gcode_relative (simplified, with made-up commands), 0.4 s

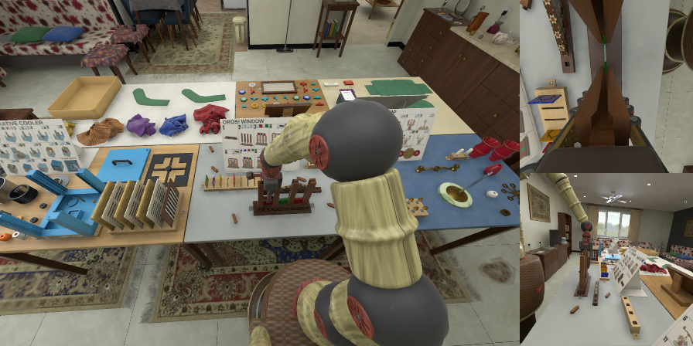R 438 160 125, 0 1 -100, -100 -6 0, 28. Base. Camera 2 196 915, 58 0 -81, 1 -100 0

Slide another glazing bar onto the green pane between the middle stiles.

G91 G1 X0.4 Y0.7 Z25.2
